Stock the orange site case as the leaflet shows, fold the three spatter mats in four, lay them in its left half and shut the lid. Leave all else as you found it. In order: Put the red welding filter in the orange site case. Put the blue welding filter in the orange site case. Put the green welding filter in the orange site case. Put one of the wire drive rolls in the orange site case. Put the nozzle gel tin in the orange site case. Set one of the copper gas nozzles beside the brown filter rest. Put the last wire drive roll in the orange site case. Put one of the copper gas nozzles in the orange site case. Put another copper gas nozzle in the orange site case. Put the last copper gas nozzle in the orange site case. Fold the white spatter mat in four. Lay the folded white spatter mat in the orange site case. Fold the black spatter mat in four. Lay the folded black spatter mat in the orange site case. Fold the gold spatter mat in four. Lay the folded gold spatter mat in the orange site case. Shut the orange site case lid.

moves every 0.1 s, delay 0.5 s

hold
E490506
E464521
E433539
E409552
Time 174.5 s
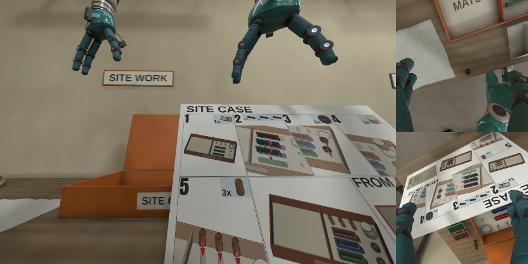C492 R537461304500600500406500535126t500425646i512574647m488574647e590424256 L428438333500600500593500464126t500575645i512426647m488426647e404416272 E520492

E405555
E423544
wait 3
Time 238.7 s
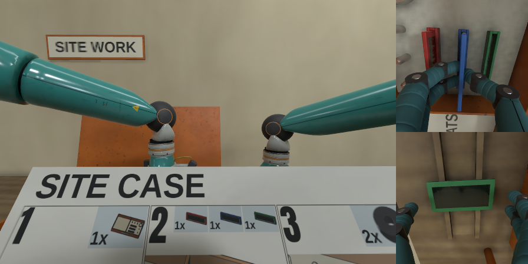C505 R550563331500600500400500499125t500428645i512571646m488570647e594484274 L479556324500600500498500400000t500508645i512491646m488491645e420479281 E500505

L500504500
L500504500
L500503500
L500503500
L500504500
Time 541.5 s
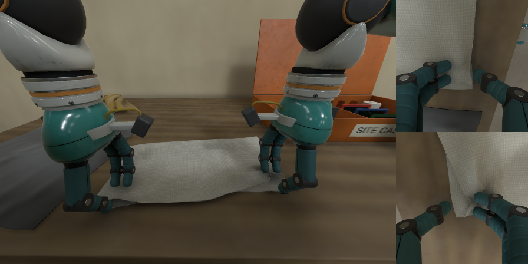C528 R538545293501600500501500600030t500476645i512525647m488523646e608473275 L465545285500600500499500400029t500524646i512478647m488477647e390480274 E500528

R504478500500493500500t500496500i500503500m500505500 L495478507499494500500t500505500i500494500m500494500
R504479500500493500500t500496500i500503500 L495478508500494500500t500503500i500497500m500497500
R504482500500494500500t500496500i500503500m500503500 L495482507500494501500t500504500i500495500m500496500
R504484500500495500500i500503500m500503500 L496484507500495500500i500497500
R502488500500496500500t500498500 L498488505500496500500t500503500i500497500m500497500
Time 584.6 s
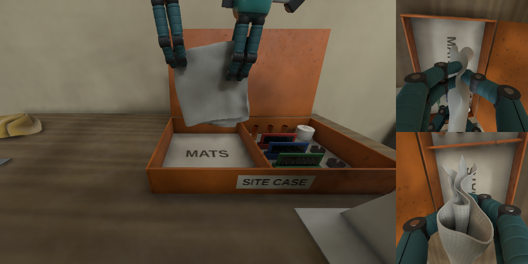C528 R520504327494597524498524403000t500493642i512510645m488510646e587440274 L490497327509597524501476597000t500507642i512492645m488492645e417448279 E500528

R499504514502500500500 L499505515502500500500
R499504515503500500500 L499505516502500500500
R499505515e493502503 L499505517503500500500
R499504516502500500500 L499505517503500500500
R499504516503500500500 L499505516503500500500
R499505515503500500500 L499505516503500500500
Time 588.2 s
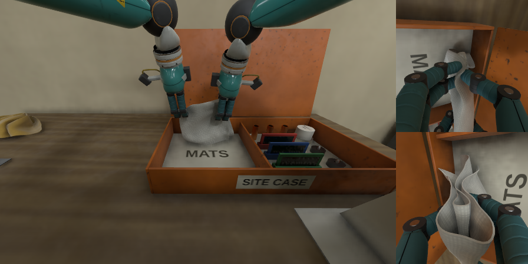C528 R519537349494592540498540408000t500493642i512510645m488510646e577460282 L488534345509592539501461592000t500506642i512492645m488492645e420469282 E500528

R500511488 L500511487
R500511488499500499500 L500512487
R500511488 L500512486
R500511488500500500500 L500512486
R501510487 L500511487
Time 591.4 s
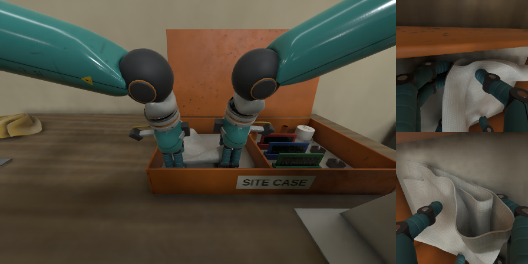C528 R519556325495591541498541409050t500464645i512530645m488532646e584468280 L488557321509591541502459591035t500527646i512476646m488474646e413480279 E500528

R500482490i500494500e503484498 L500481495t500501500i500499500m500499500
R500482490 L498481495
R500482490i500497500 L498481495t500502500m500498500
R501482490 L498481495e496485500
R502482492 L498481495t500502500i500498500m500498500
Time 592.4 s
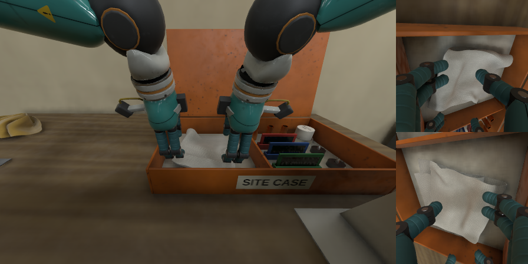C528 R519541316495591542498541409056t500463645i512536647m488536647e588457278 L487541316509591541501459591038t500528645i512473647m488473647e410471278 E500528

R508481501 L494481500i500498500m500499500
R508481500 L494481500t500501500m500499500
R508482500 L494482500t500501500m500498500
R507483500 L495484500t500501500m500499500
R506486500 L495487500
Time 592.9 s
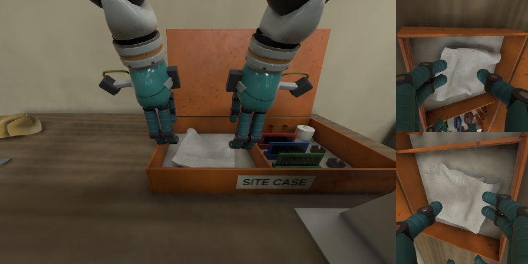C528 R522531315494591541498541409055t500463645i512536647m488536647e592450275 L484530315509591541501459591042t500530645i512471647m488471647e406464277 E500528

R505490500 L497490500
R503493500 L498493500
R501496500 L499496500
hold
hold
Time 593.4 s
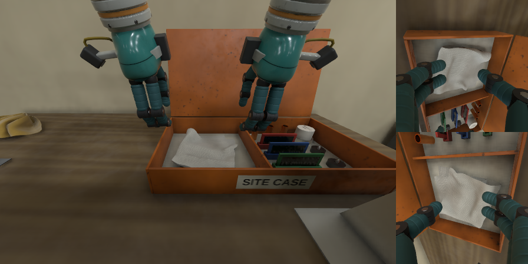C528 R526521315495591541498541409055t500463645i512536647m488536647e597444271 L481520315509591541501459591045t500531645i512470647m488470647e403459275 E500528

R500503504499500500500
R498507507499500499500t500505499i500496499m500496499 L500500500
R497512511498500499500t500503500i500496500m500496500
R496516514497500499500t500508500i500491500m500491500
R496517515497500499500t500503500i500497500m500497500e487507509
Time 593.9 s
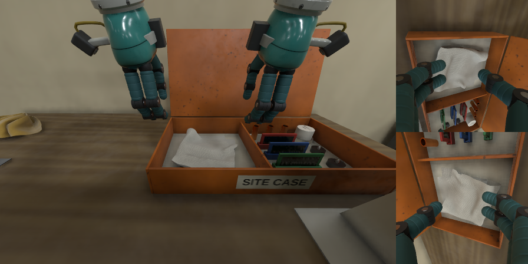C528 R528518315495591541498541409055t500463645i512536647m488536647e599443269 L480517315509591541501459591045t500532645i512470647m488470647e402457274 E500528

R495517515498500499500t500511498i500492499m500492499
R495515515498500499500t500505500i500495500m500495500
R495517515498500498500t500510501i500492500m500492500
R495516515498500498500t500507501i500492500m500492500
R495517515498500499500t500505499i500495499m500495499
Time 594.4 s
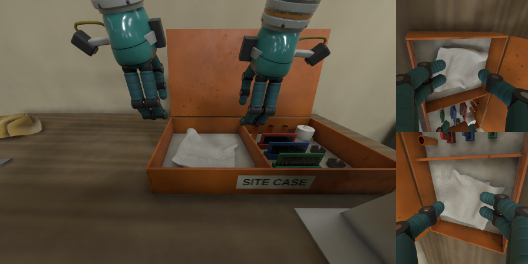C528 R527521318496592539498539408049t500466645i512533646m488533646e595446272 L480517315509591541501459591045t500532645i512470647m488470647e402457274 E500528

R496516515498500499500t500502500i500498500m500498500
R497517513498500499500t500504501i500492501m500492501 L500500500
R497519511t500503501i500491501m500491501
R498520509t500504500i500495500m500496500
R499521506500500500500t500506500i500495500m500495500
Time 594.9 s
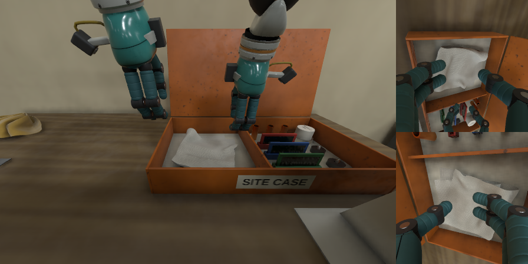C528 R524532327499594534499534406025t500479645i512522646m488522646e588451277 L480517315509591541501459591045t500532645i512470647m488470647e402457274 E500528

R500521505t500507498i500495498m500495498
R500520504t500503500i500498500m500497500
R500516503t500506497i500495498m500495498
R500513502t500511495i500491497m500491497
R500509501t500499501i500501501m500501501
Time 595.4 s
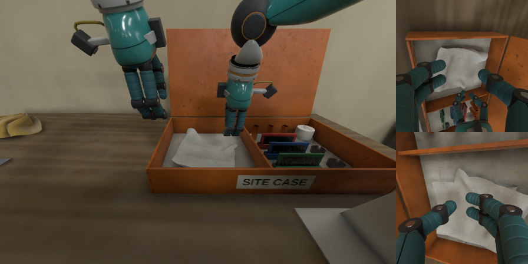C528 R523541333500595531500531405012t500484646i512513647m488513647e582458280 L480517315509591541501459591045t500532645i512470647m488470647e402457274 E500528

R500505501
hold
hold
Ri500501500m500501500
hold
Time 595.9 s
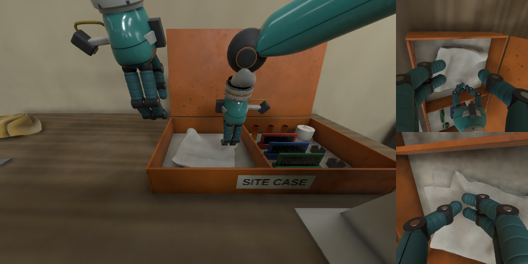C528 R523551336500595531500531405000t500494643i512506645m488506645e579465281 L480517315509591541501459591045t500532645i512470647m488470647e402457274 E500528

R500500500
R500501500
R500502500
R500503500e497498501
R500503500
R500502500
R500502500
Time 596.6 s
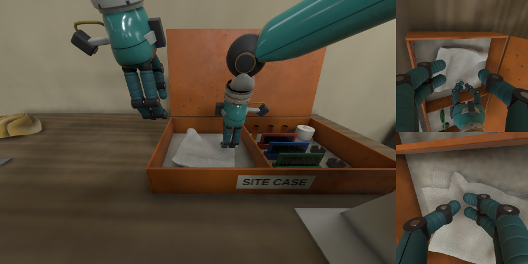C528 R523553336500595531500531405003t500489645i512510647m488510647e579466281 L480517315509591541501459591045t500532645i512470647m488470647e402457274 E500528

R500502500
R500503500
R500503500
R500502500
R500502500
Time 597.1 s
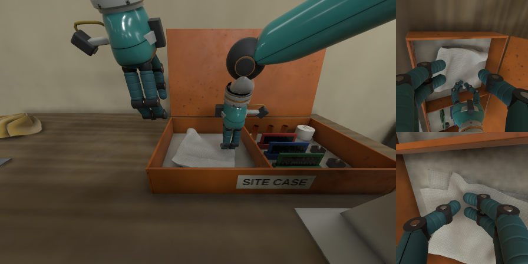C528 R523554336500595531500531405003t500489645i512510647m488510647e579465281 L480517315509591541501459591045t500532645i512470647m488470647e402457274 E500528

R500502500
R500502500
R500502500
R500503500
R500503500
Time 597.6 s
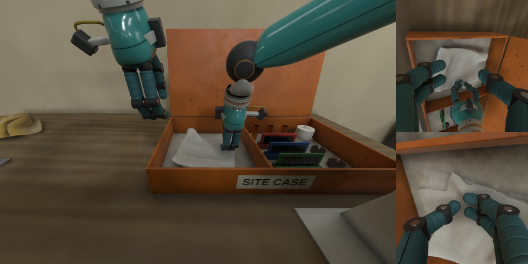C528 R523555336500595531500531405003t500489645i512510647m488510647e578466282 L480517315509591541501459591045t500532645i512470647m488470647e402457274 E500528

R500502500
R499502500
R499502500
R500502500
R500502500
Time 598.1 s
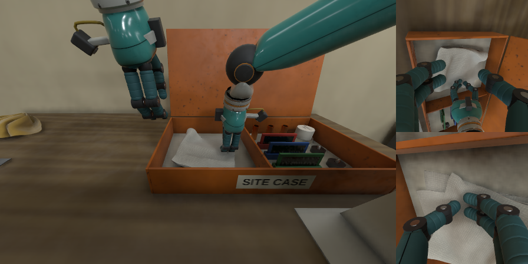C528 R523557336500595531500531405003t500489645i512510647m488510647e578467282 L480517315509591541501459591045t500532645i512470647m488470647e402457274 E500528

R500500500
hold
hold
hold
hold
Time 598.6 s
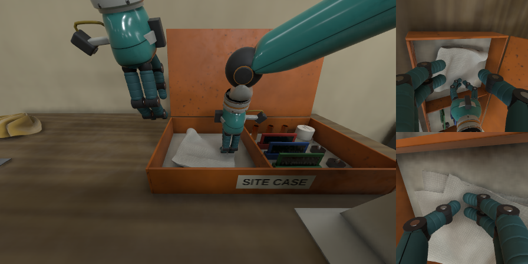C528 R522557336500595531500531405003t500489645i512510646m488510647e578468282 L480517315509591541501459591045t500532645i512470647m488470647e402457274 E500528

Ri500501501
hold
R500499501i500502500
R500499502500501500500
R500499503
R499500503i500500501
R499500504i500499500
R499500504
R500500505
R500500504
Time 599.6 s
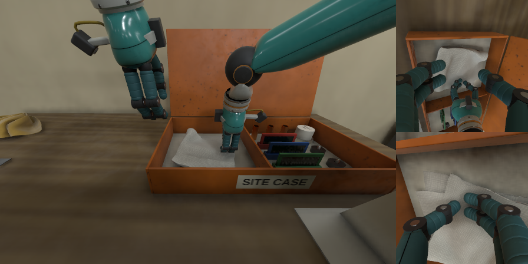C528 R522557336500595531499531405004t500489645i512511646m488510647e578468282 L480517315509591541501459591045t500532645i512470647m488470647e402457274 E500528

R499500504
R499500504
R499501504
R499501504
R500500503
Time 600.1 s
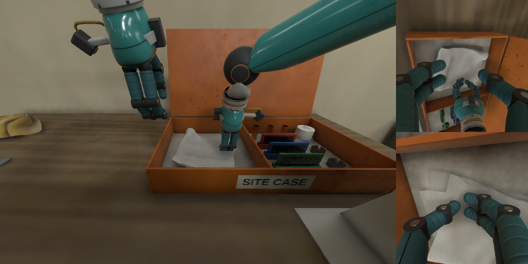C528 R522557339500595531499531405004t500489645i512510647m488510647e576468282 L480517315509591541501459591045t500532645i512470647m488470647e402457274 E500528

R500500502
R500500502
hold
R500500501
hold
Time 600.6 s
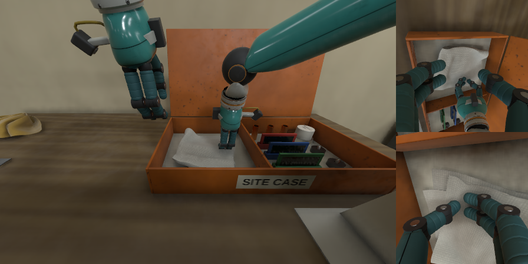C528 R522557341500595531499531405004t500489645i512510647m488510647e575469282 L480517315509591541501459591045t500532645i512470647m488470647e402457274 E500528

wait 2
R500500501
R500500503
R499500504
R499500504
R499500505
R499500506
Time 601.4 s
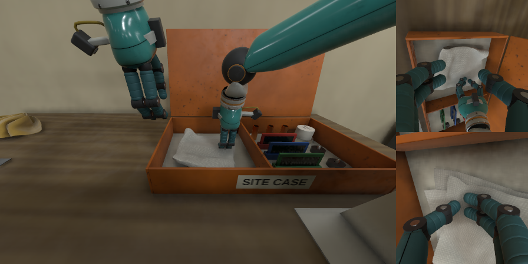C528 R522557341500595531499531405004t500489645i512510647m488510647e575469282 L480517315509591541501459591045t500532645i512470647m488470647e402457274 E500528

R498500505
R499500505
R499500505
R499500505
R499500505
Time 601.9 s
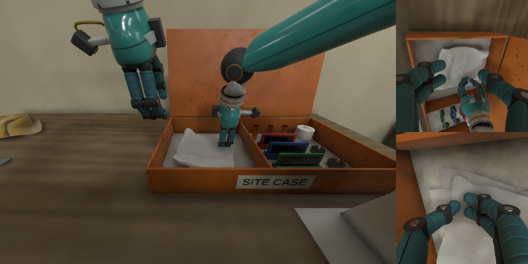C528 R521557344500595531499531405004t500489645i512510647m488510647e573470283 L480517315509591541501459591045t500532645i512470647m488470647e402457274 E500528

R499500505
R500500505
R500500504
R499500503
R499500502
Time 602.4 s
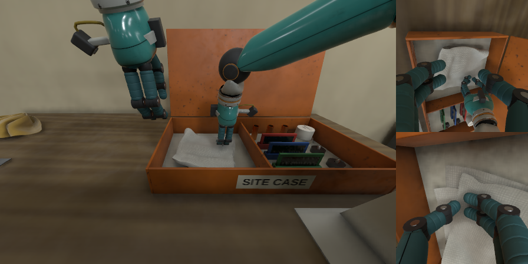C528 R521557347500595531499531405004t500489645i512510647m488510647e571471283 L480517315509591541501459591045t500532645i512470647m488470647e402457274 E500528

hold
R500500501
hold
hold
R500494500
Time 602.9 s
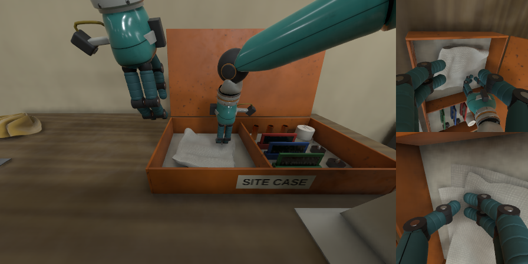C528 R521557349500595531499531405004t500489645i512510647m488510647e569472283 L480517315509591541501459591045t500532645i512470647m488470647e402457274 E500528

R500488499t500499500i500501500m500501500
R501481498
R502478496t500496500i500504500m500504500
R503476492e510480499
R504477488t500496500i500503500m500504500
R504478486t500495500i500504500m500505500
R504479486i500504500
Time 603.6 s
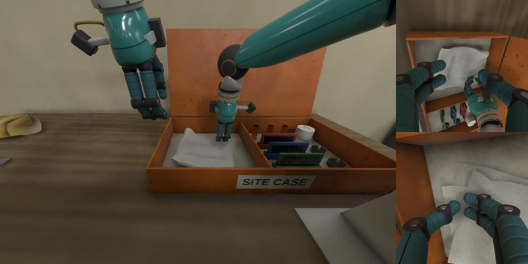C528 R520554349500595531499531405004t500489645i512510647m488510647e570471283 L480517315509591541501459591045t500532645i512470647m488470647e402457274 E500528

R505478486t500494500i500506500m500506500
R505479486t500497500i500504500m500504500
R504478486t500494500i500507500m500507500
R504479486t500497500i500504500m500504500
R504481488t500494500i500506500m500506500
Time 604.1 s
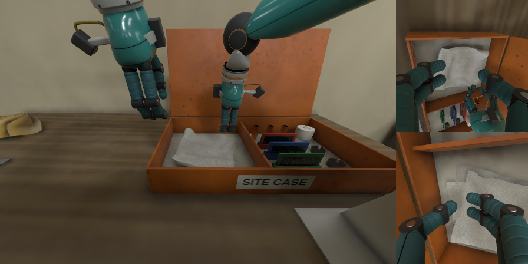C528 R522543345500595531499531405012t500485646i512514647m488514647e576461282 L480517315509591541501459591045t500532645i512470647m488470647e402457274 E500528

R503484490t500496500
R502488493t500496500i500504500m500504500e503489496
R502491495
R501496497
Rt500499500
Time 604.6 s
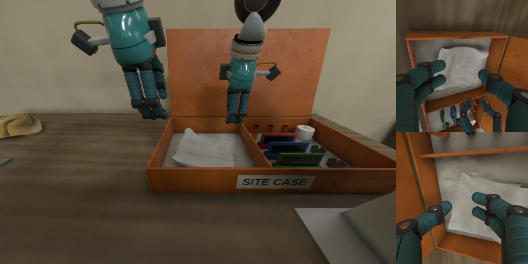C528 R524531337500595531499531405027t500477646i512522647m488522647e583453279 L480517315509591541501459591045t500532645i512470647m488470647e402457274 E500528

hold
hold
hold
B500501500
B500503500
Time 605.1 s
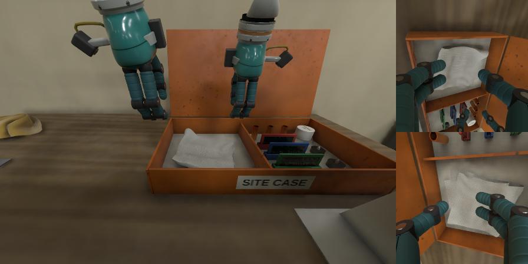C528 R525525333500595531499531405038t500472646i512527647m488527647e586449277 L480517315509591541501459591045t500532645i512470647m488470647e402457274 E500528

B499505500
B498506500
B498508500
B498510500
B498512500
B498514500
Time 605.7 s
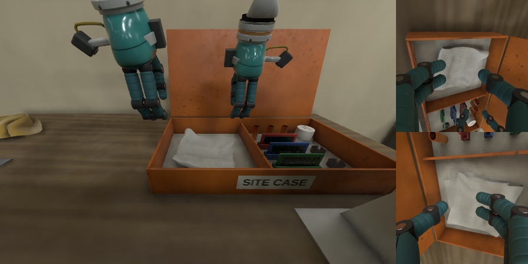C528 R525525333500595531499531405039t500471646i512527647m488527647e586449277 L480517315509591541502459591045t500532645i512470647m488470647e402457274 E500528

B498516500
B497518500
B496519500
B496521500
B496522500
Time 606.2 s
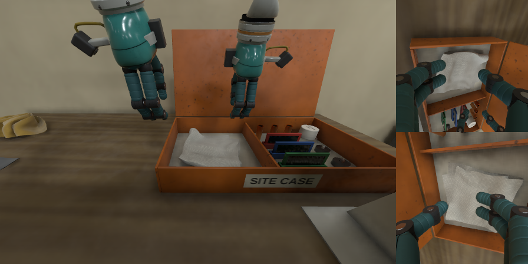C528 R525525333500595531499531405039t500471646i512527647m488527647e586449277 L480517315509591541501459591045t500532645i512470647m488470647e402457274 E500528

B496524500
B496525500
B495527500
B495529500
B495530500
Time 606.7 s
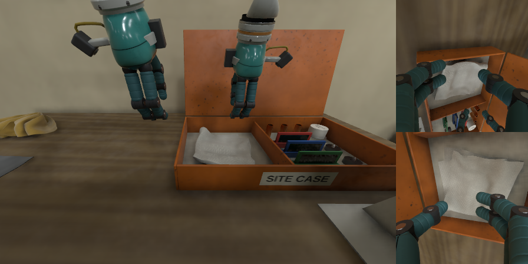C528 R525525333500595531499531405039t500471646i512527647m488527647e586449277 L480517315509591541501459591045t500532645i512470647m488470647e402457274 E500528

B495531500
R500500500 B494532500
B494533500
B494534500
B494536500
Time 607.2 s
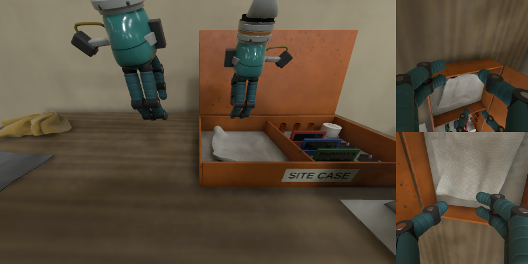C528 R525525333500595531499531405039t500471646i512527647m488527647e586449277 L480517315509591541501459591045t500532645i512470647m488470647e402457274 E500528

B493537500
B493537500
B493538500
B493538500
B493539500
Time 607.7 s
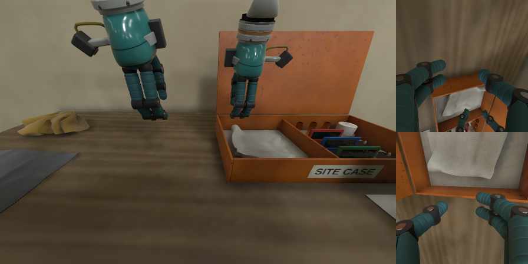C528 R525525333500595531499531405039t500471646i512527647m488527647e586449277 L480517315509591541501459591045t500532645i512470647m488470647e402457274 E500528

B493540500
B493540500
B493540500
B493541500
B493541500
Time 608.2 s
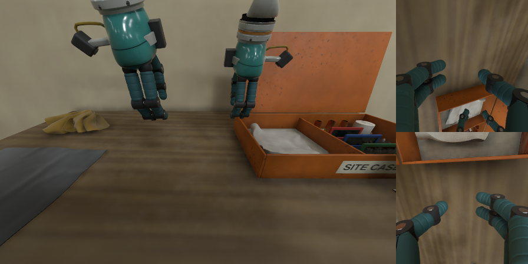C528 R525525333500595531499531405039t500471646i512527647m488527647e586449277 L480517315509591541501459591045t500532645i512470647m488470647e402457274 E500528

B493541500
B493541500
B493541500
B493540500
B493540500
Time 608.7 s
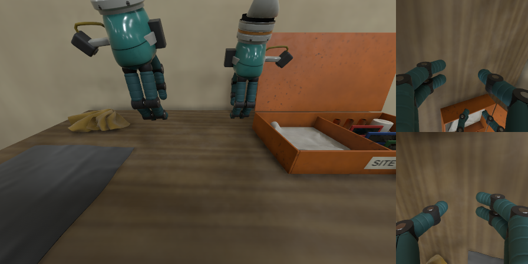C528 R525525333500595531499531405039t500471646i512527647m488527647e584449277 L480517315509591541501459591045t500532645i512470647m488470647e399457274 E500528

B493540500
B493539500
B493539500
B493538500
B493537500
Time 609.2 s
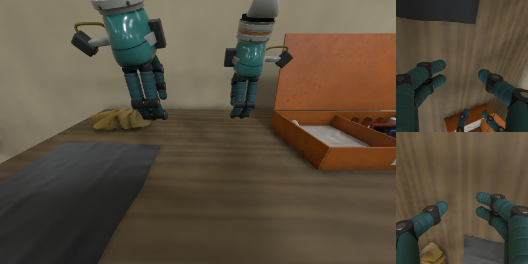C528 R525525333500595531499531405039t500471646i512527647m488527647e586449277 L480517315509591541501459591045t500532645i512470647m488470647e402457274 E500528

B494537500
B494536500
B494535500
B494534500
B494532500
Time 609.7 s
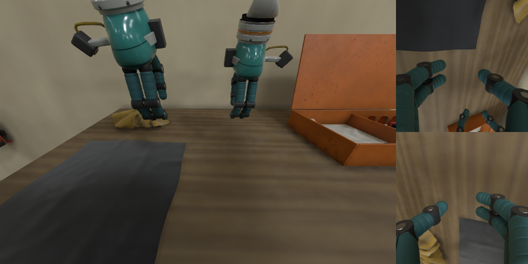C528 R525525333500595531499531405039t500471646i512527647m488527647e586449277 L480517315509591541501459591045t500532645i512470647m488470647e402457274 E500528

B494531500
B495530500
B495529500
B495528500
B495526500
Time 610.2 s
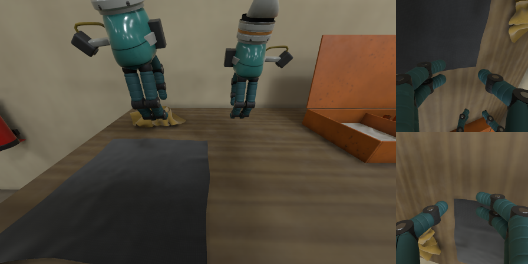C528 R525525333500595531499531405039t500471646i512527647m488527647e586449277 L480517315509591541501459591045t500532645i512470647m488470647e402457274 E500528

B496524500
B496523500
B496521500
B496520500
B497518500
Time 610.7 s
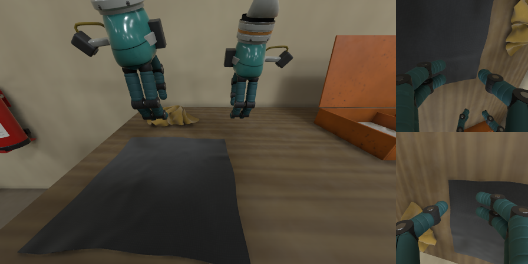C528 R525525333500595531499531405039t500471646i512527647m488527647e586449277 L480517315509591541501459591045t500532645i512470647m488470647e402457274 E500528

B497516500
B498514500
B498513500
B498511500
B498509500
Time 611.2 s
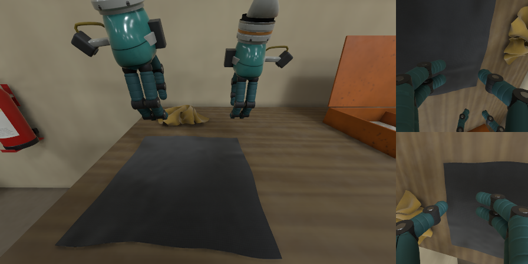C528 R525525333500595531499531405039t500471646i512527647m488527647e586449277 L480517315509591541501459591045t500532645i512470647m488470647e402457274 E500528

B499507500
B499505500
B499503500
hold
hold
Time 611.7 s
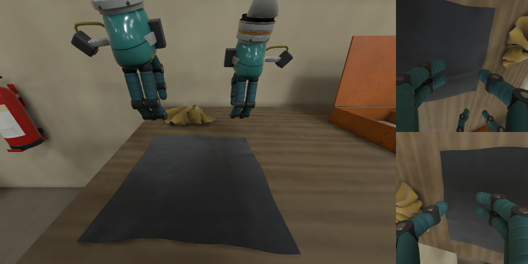C528 R525525333500595531499531405039t500471646i512527647m488527647e586449277 L480517315509591541501459591045t500532645i512470647m488470647e402457274 E500528

hold
hold
hold
hold
R503504497498500500500t500499500i500501500m500501500 L497505501498500500500t500501500i500499500m500499500
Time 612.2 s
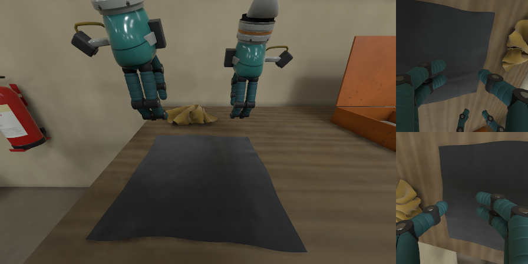C528 R525525333500595531499531405039t500471646i512527647m488527647e586449277 L480517315509591541501459591045t500532645i512470647m488470647e402457274 E500528

R506509495496501500500t500497500i500503500m500503500 L494511503495500501500t500502500i500498500m500498500
R509514492494501500500 L490517505492500502500t500502500
R511517490492501500500t500497500i500504500m500504500 L488521507491501502500t500503500i500497500m500497500
R512519488492501500500t500497500 L487524507490501502500
R512519488492501501500t500497500i500504500m500504500 L486524507490501502500t500503500i500497500m500497500
R512519488492501501500t500496500m500504500 L486523507490500502500
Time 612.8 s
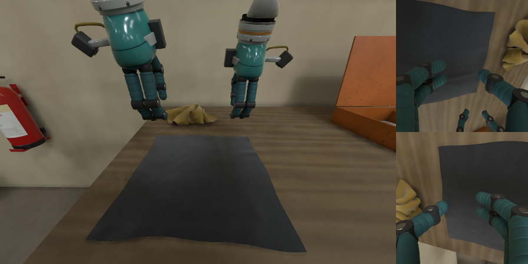C528 R526525332500595530499530405039t500471646i512528647m488528647e586449277 L480518315509591540502460592045t500532645i512469647m488469647e402457274 E500528

R512519489491501500500i500504500m500504500 L487523507490500503500t500503500i500497500m500497500
R512519490492501500500t500497500m500503500 L487524506489501503500
R511520490492501500500t500497500i500504500m500503500 L487524507490501502500t500502500i500498500m500498500
R509521491494501500500e501509500 L489525506492500502500
R506523494496501500500 L490526505493500502500m500499500
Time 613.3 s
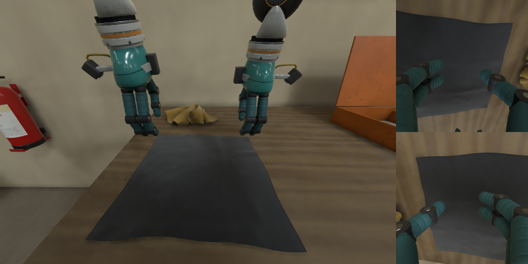C528 R532534326500599517497517402048t500467646i512532647m488532647e590454276 L473530318506597523504476597052t500535645i512466647m488466647e401463275 E500528

R503524497 L494527503495500501500
R502526498498500500500 L496529502
R501522500 L499526501
R500518500 L500522500
R500514500 L500517500500500500500
